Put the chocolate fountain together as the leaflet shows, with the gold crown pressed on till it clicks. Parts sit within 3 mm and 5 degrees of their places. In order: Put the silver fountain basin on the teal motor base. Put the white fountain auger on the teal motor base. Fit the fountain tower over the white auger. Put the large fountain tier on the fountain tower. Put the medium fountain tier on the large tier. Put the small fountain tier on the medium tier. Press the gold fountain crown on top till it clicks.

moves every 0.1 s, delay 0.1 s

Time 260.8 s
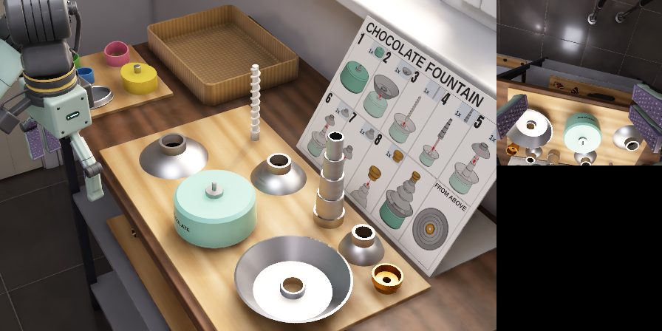C538 R439658448500600500433500575120e412640522

hold
B499497500
B498490500
B496481500
B494472500
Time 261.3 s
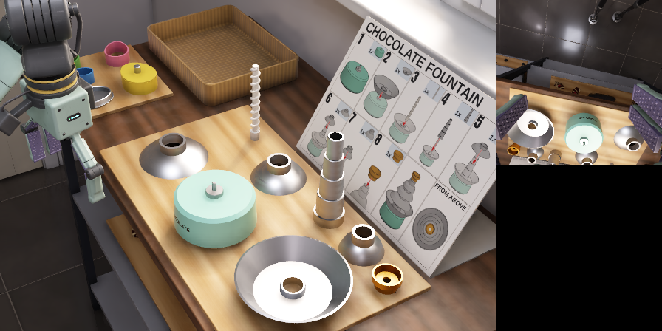C538 R440658446500600500433500575120e413640521

B492467500
B492466500
B492467500
B494472500
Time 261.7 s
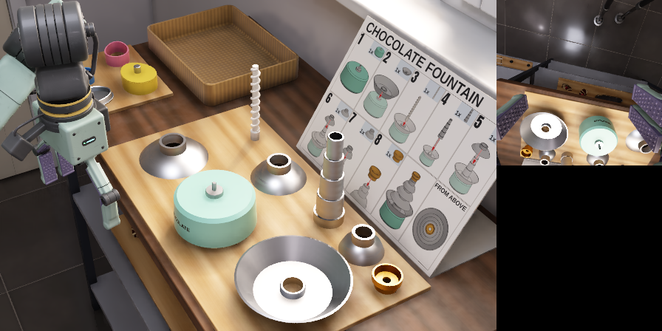C538 R447658433500600500433500575120e419640509

B495479500
B497489500
hold
hold
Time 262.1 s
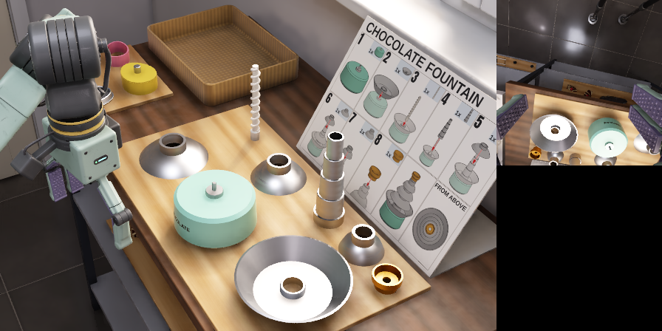C538 R451658426500600500433500575120e424640500

hold
hold
hold
hold
R507505503500499500460
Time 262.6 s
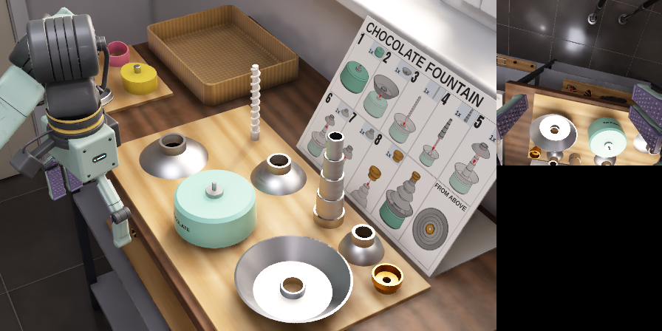C538 R451658426500600500433500575120e424640501

R516511506500498500460
R528520511500495500460
R537526514500493500460
R541529515500492500460
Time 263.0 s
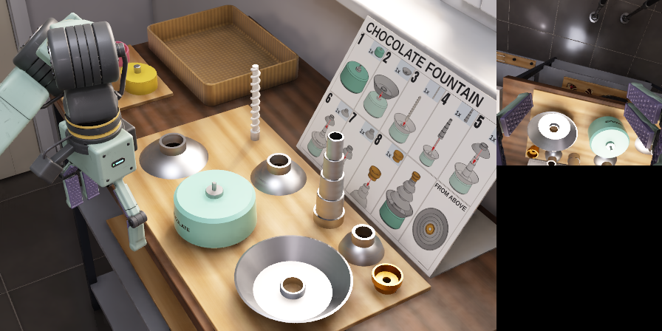C538 R457663429500600500431500572108e425643502

R541530515500491500465
R542530516500489499500
R542529516500488499500
R541529516500489499500
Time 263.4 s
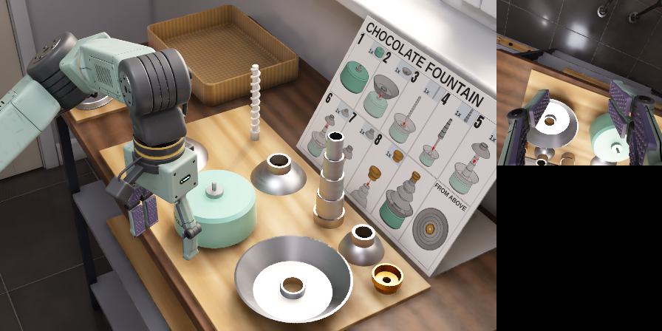C538 R475675435499600500421499562071e429650504

R542529516500489499500
R542529516500489499500
R542529516500489499500
R542529516501489499500
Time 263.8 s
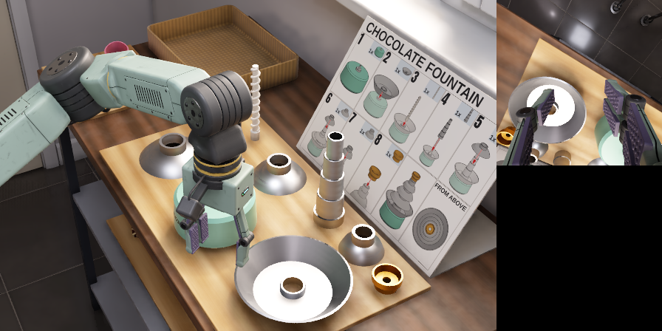C538 R492688442499600500412499548064e433656503

R542528516501490499500
R540527515500492499500
R536525514500494499500
R528519511500496498500
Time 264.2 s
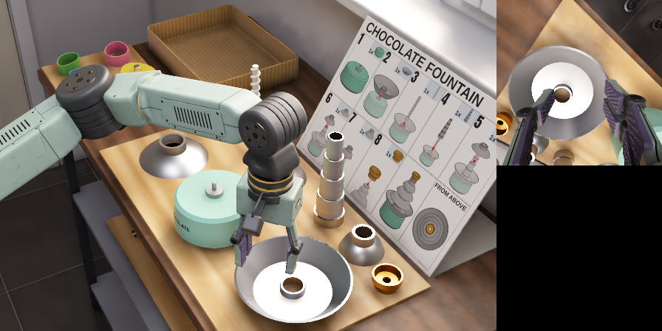C538 R510700449499600500406499535064e439662499

R519512507
R510505503500499499500
hold
hold
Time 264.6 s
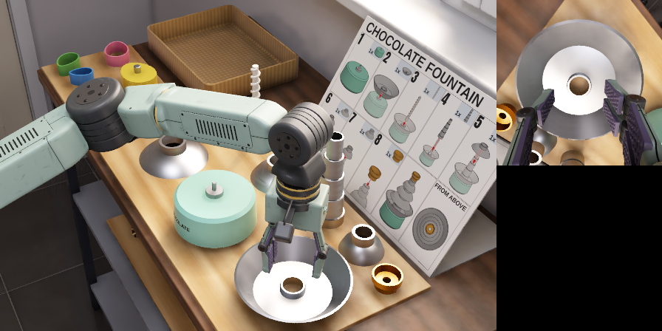C538 R519706452500600500405500532064e442665496

hold
R500509501
R500519502
R500524502
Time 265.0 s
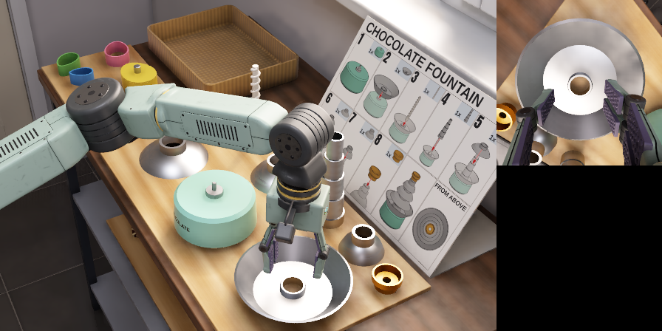C538 R519707453500600500405500531064e442666496

R500522501501500499487
R500517500
R500511500500500500500
R500506500
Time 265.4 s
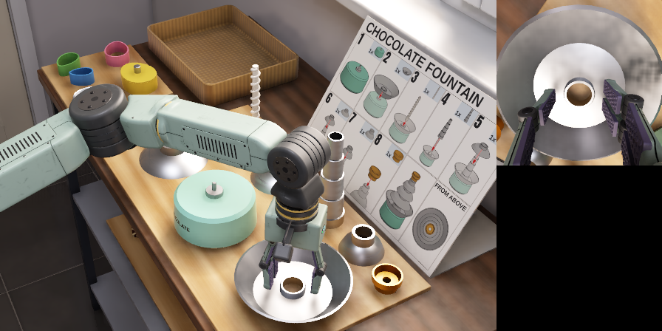C538 R519716453500600501405500531058e442670498

hold
hold
R500500500500500500460
R500500500500500500460
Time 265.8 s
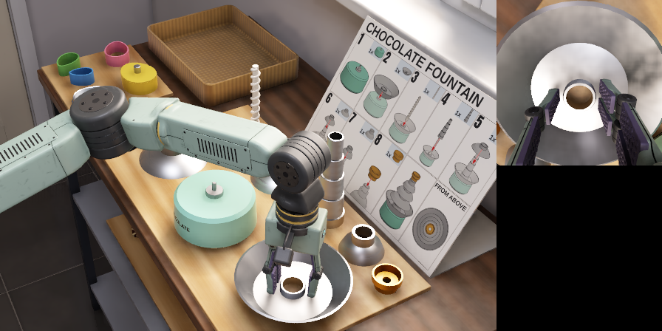C538 R519718453500600500405500531051e442671498

R500500500500500500460
R500500500500500500460
R500500500500500500490
R500500500500500500490
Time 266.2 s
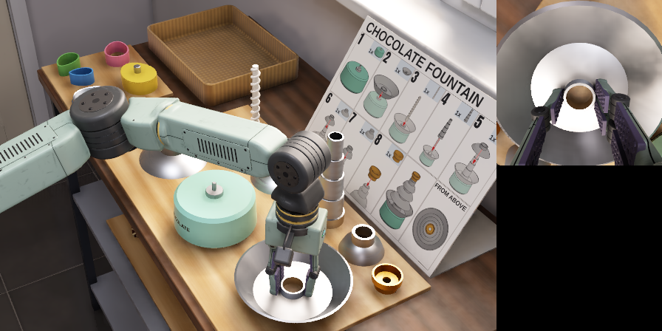C538 R519718453500600500405500531041e442671498

R500500500500500500490
hold
hold
hold
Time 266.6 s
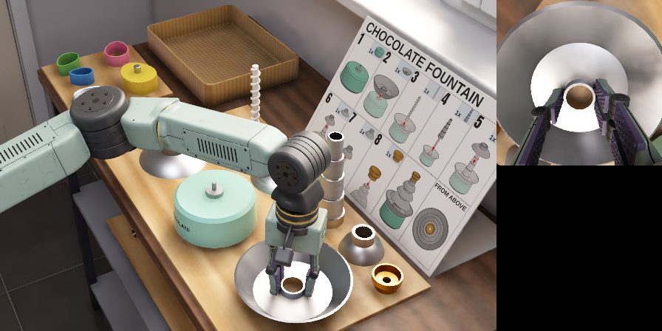C538 R519718453500600500405500531041e442671498

R499491501500499500500
R498480503500497500500
R495467510500492500500
R491459516500488500500
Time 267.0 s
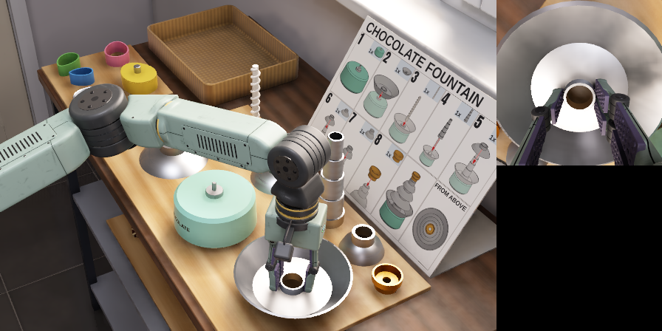C538 R518714454500600500404500529040e441669498

R486458522500485500500
R483463525500483500500
R480469528500482500500
R478476529500483500500
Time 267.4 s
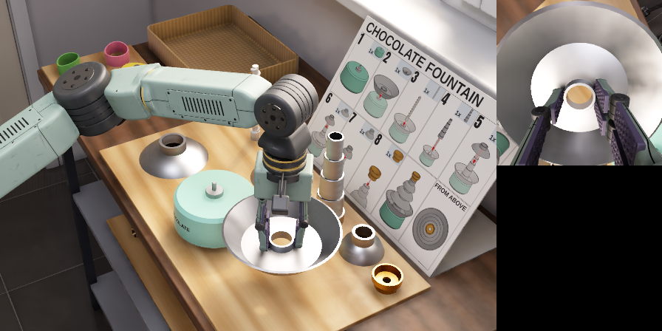C538 R513698462500600500400500508040e435661502

R476483530500483500500
R474487532500482501500
R471493534500482501500
R470499535500483501500
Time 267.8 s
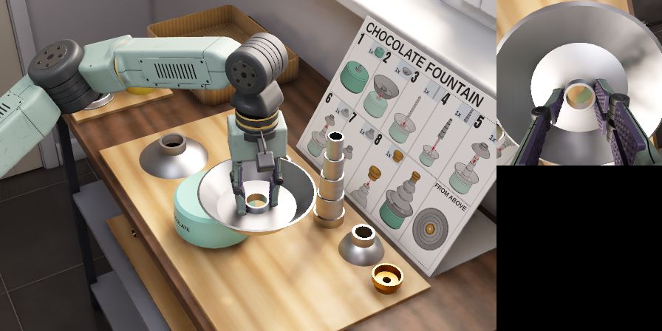C538 R503690475500600500402501482040e424656511

R470504535500484500500
R472507532500487500500
R478507524500491501500
R485506516500495501500
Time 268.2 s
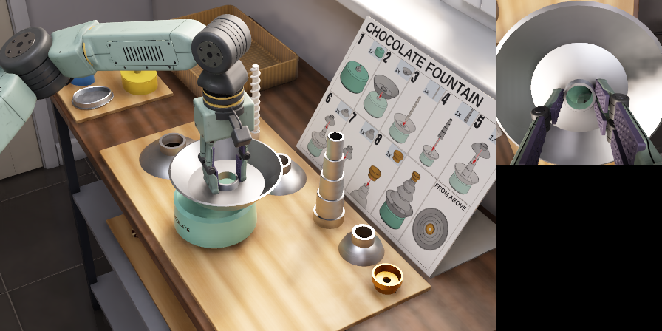C538 R490691490501600501408501460040e409656521

R493503508
R498500503500499500500
hold
R501499499
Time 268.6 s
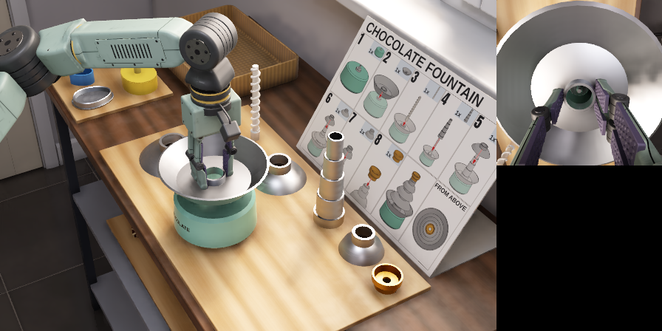C538 R486693494500600500411500455040e405657524

hold
hold
R500501501
R500504501
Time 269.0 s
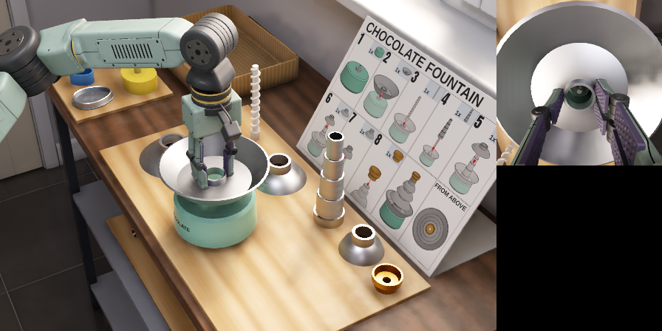C538 R486693494500600500411500455040e405657524

R500508501
R500510500
R500511500
R500510500
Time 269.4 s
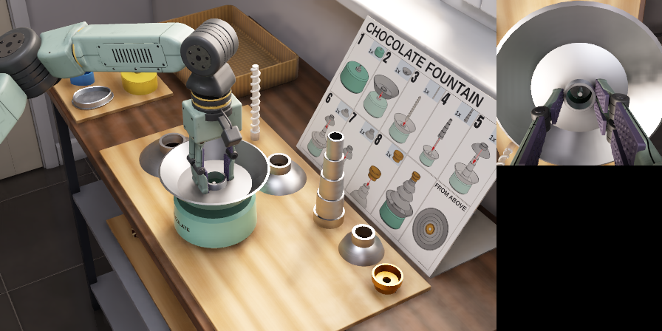C538 R486696495500600500411500455040e405659525

R500508500
R500506500
R500504500
hold
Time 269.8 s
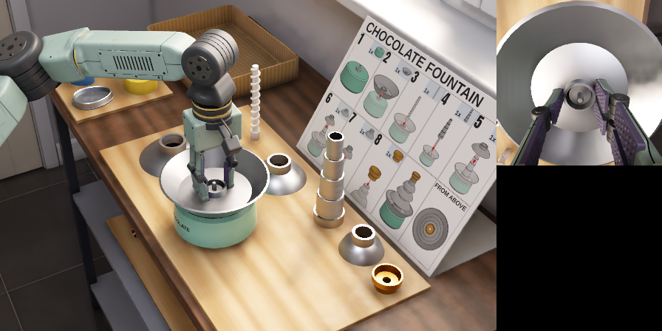C538 R486700495500600500411500455040e404661526

hold
R500501500500500500516
hold
hold
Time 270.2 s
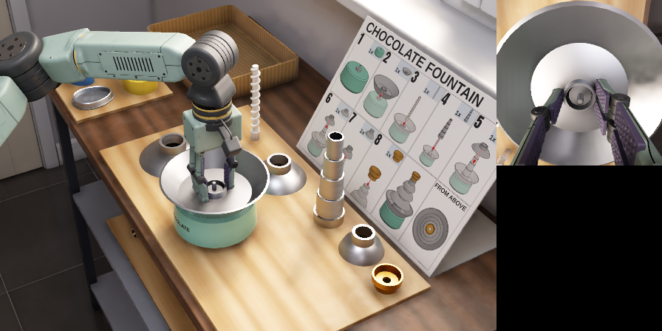C538 R486701495500600500411500455044e404661526

hold
hold
hold
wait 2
R500491500
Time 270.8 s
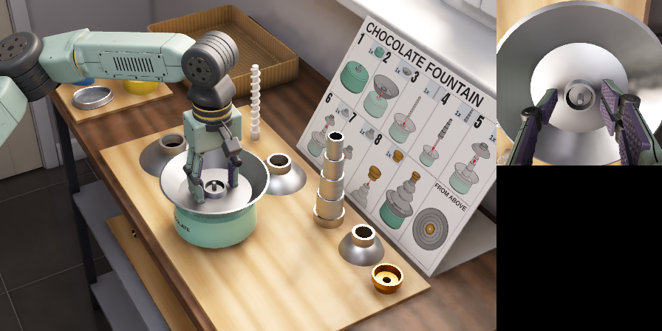C538 R486701495500600500411500455057e404661526

R500480500
R500466503498498499500
R501457508495496497500
R502456519492494495500
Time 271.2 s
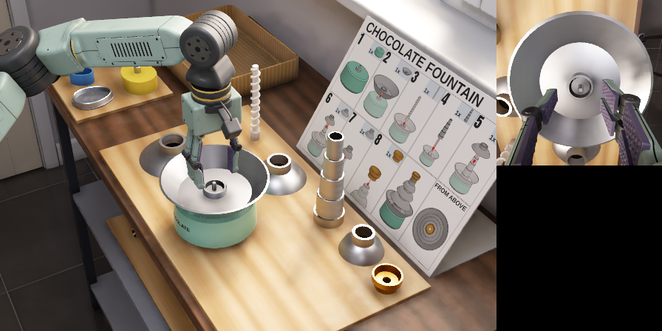C538 R486690496501600498412500453057e404657524

R503460529489492494485
R504469537488491493500
R505476542488491492500
R505482544488491491500
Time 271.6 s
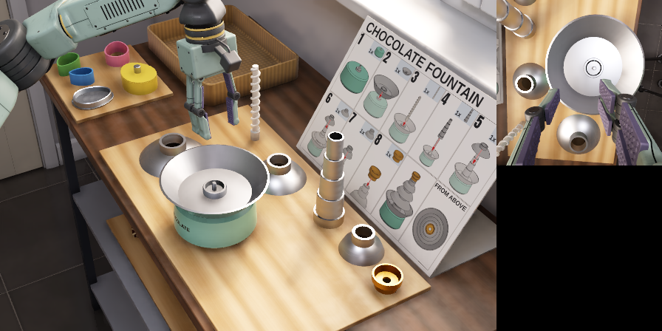C538 R488674508511598483418500443047e401655525

R505488546489490491500
R505493545489490490500
R505497545489490490500
R505501546490490489500
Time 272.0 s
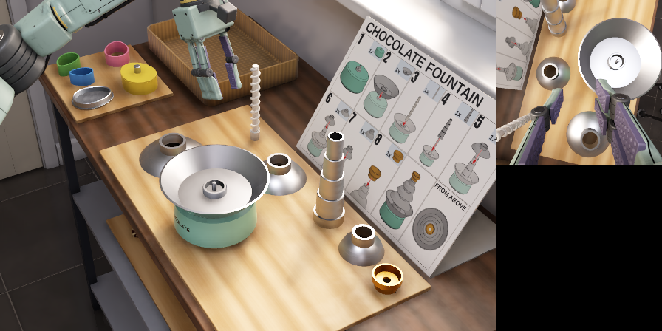C538 R490669528528591469426500432042e397658528

R505504548490490489500
R506508548491490489500
R508513548492490489500
R509517545493491490500
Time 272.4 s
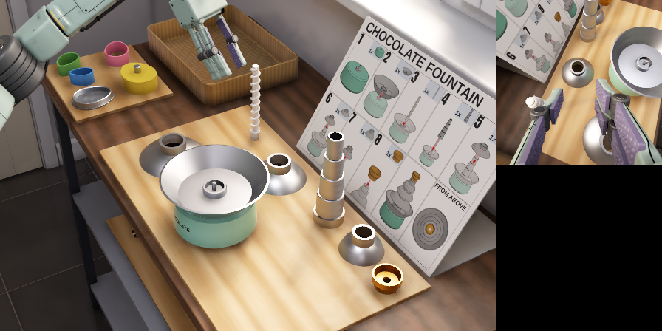C538 R492672548547580462437500422042e395665531

R509519538494493492500
R508517528497495495500
R506512518499497497500
R504506508
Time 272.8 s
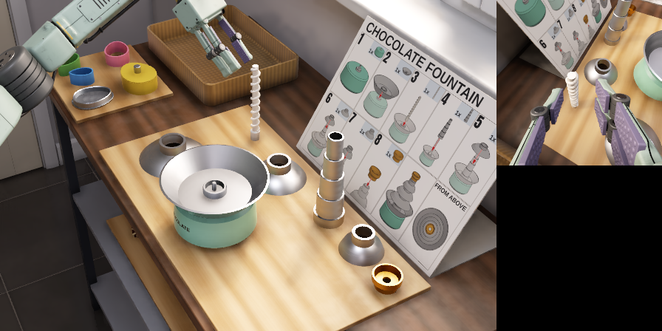C538 R495679563558571461444500417042e398671531

hold
hold
hold
R505507497
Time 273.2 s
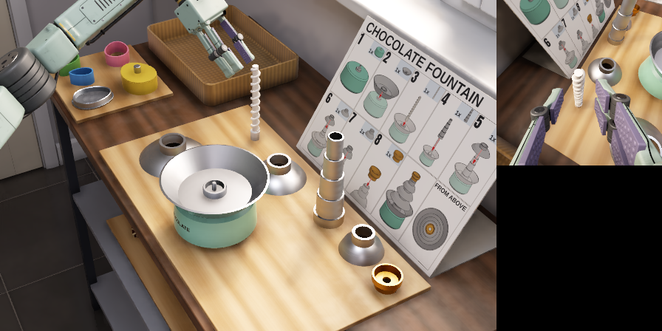C538 R496680564559571461445500417042e399671531

R510513494
R514517492
R514515492500500499500
R513515492
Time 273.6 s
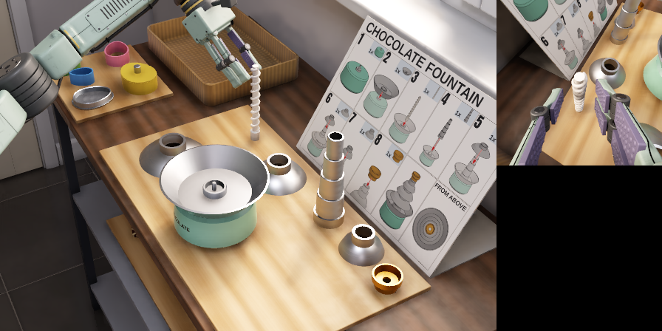C538 R500685562559571461445500417042e400674531

R510513493500500500487
R508509494
R506507496
hold
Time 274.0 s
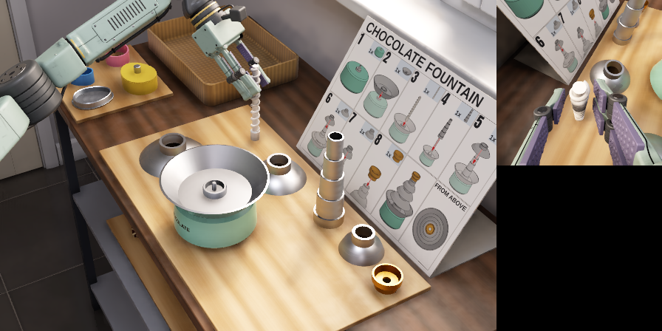C538 R505690559559571461445500417033e401678531

hold
R500499500500500500485
hold
R500500500
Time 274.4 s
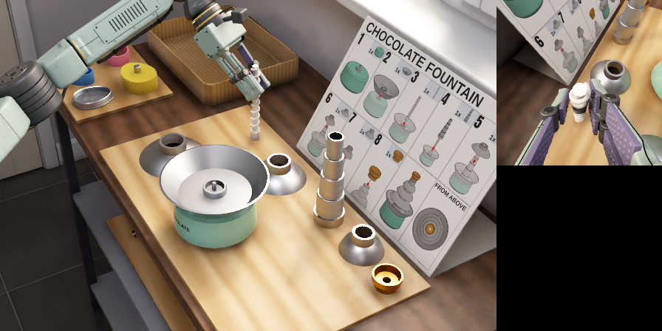C538 R505691559559571461445500417022e401678531

hold
hold
R500500500500500500494
hold
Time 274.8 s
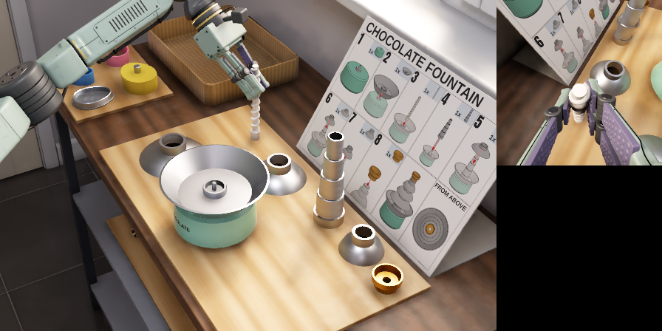C538 R505691559559571461445500417018e401678531

hold
R500494500
R500485500
R500473500
R500466500
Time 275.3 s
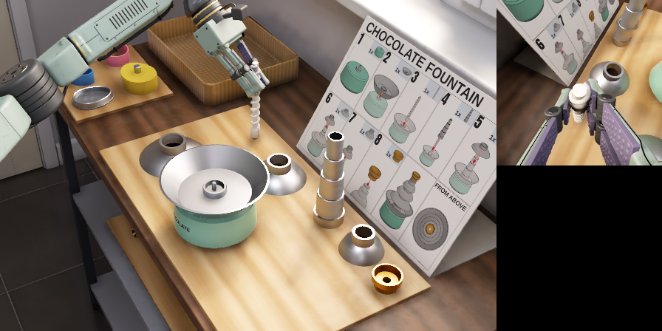C538 R505688559559571461445500417018e402676531

R500466499
R500470500
R500483500
hold
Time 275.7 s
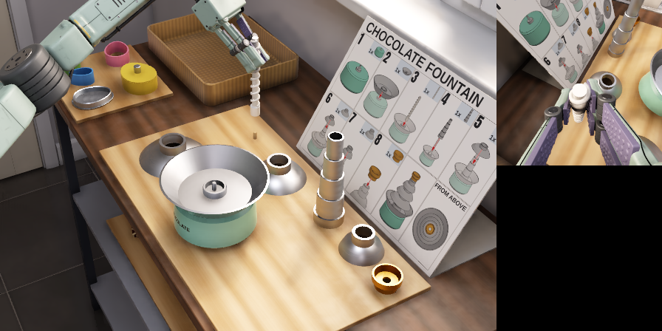C538 R505674559559571461445500417018e408666526

hold
hold
hold
R499497492
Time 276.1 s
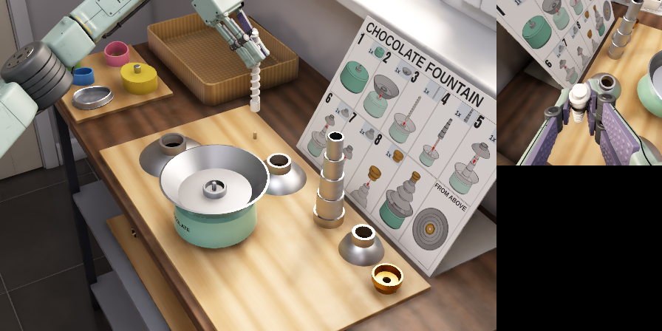C538 R505673559559571461445500417018e409665525

R497493483
R494488470
R492483461
R491481456
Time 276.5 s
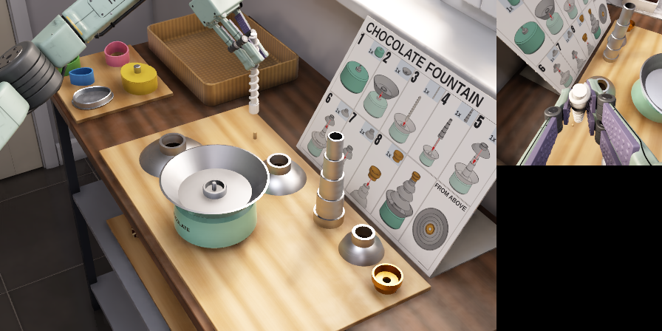C538 R504670552559571462445500416018e402667529

R490481454
R489484454
R488486455
R487491454
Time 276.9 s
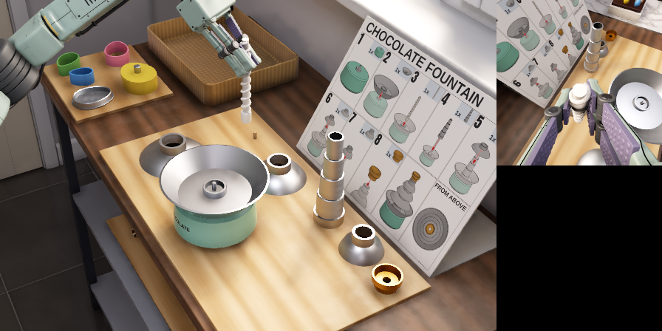C538 R500662532559571462445501416018e391667532

R485496453
R483502453
R483507455
R484511458
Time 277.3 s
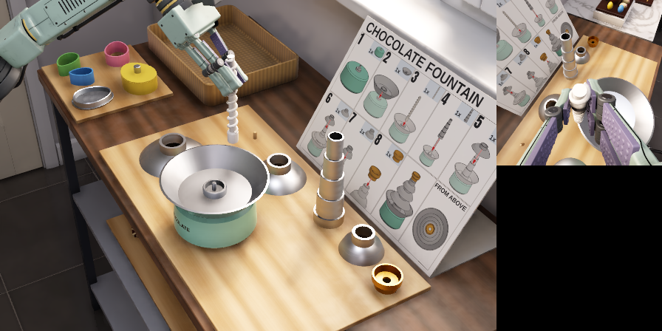C538 R493660512559571462445501416018e382668534

R486512463
R489509472
R493506479
R497503490
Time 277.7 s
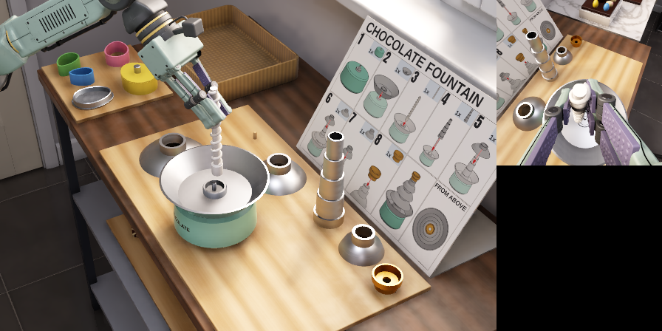C538 R487665496559571462445500416018e376670535

hold
hold
hold
hold
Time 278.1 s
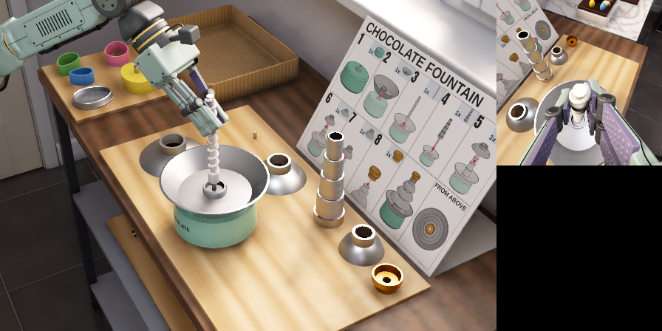C538 R486666494559571461445500417018e376670536

R500501501
R500503502499500500500
R500505501
R501505500
R500505500
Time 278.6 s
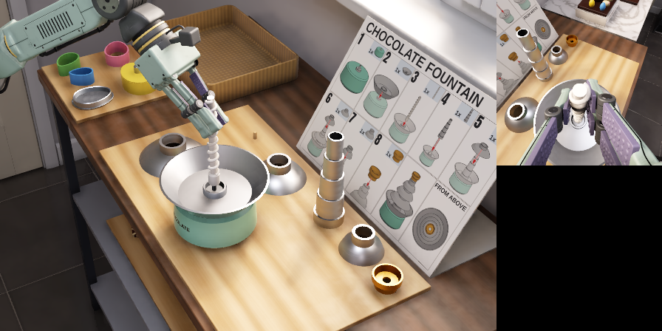C538 R486667494559570460445499417018e376671536

R500506500
R500506500
R500506500
R500506500
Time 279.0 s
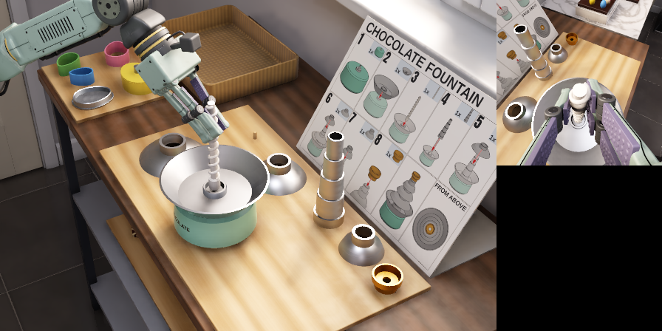C538 R487670494559571460445499417018e375673536

R500505500
hold
hold
R500501500500500500522
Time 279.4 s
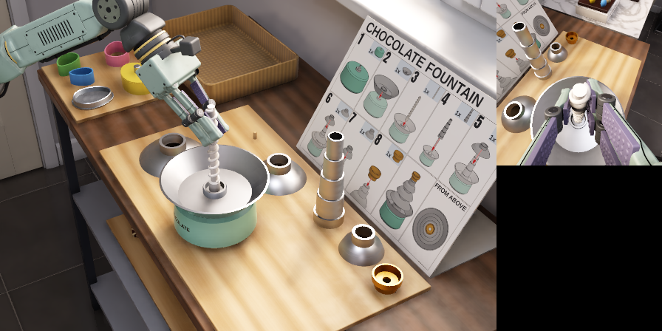C538 R487671494559570460445499417018e375674536

hold
hold
hold
R500500500
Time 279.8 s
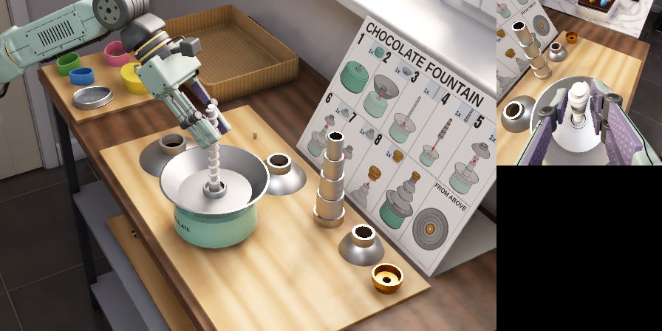C538 R487671494559570460445499417033e375674536

hold
hold
hold
hold
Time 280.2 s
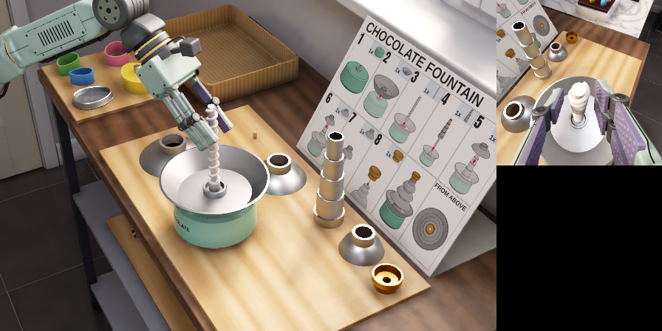C538 R487672494559570460445499417040e375674536

hold
hold
hold
hold
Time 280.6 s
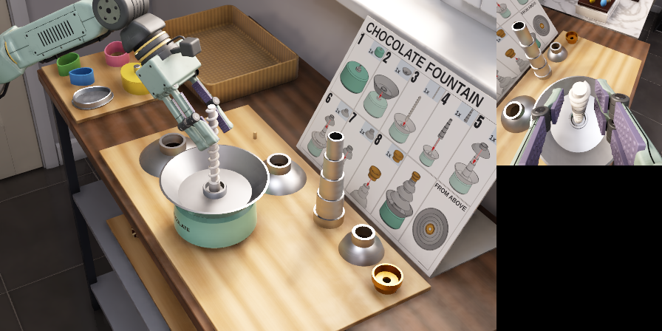C538 R487671494559570460445499417040e375674536

hold
hold
hold
hold
R495494504500500501520
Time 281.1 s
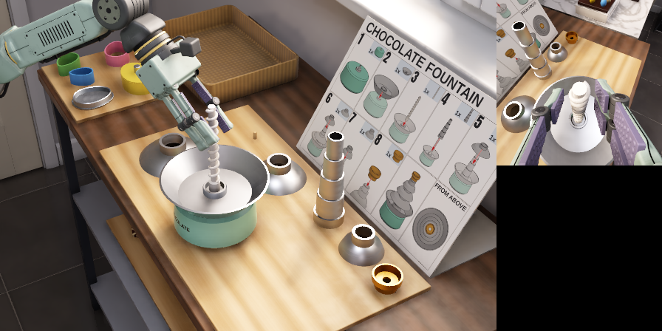C538 R487671494559570460445499417040e375674536

R488486509
R480474515
R477466520
R485462523500499500500
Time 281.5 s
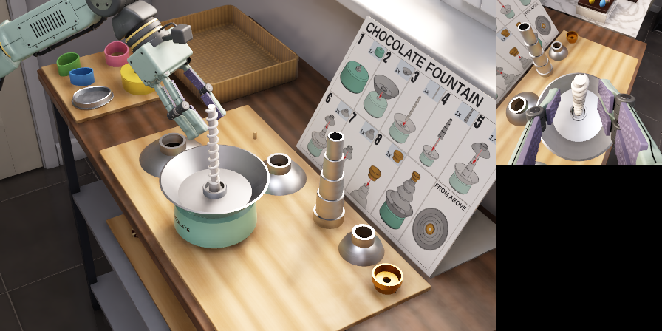C538 R482665498558571460445499417053e372672536

R498463526
R521477521500497500500
R540494514500495500500
R548511505501494500500
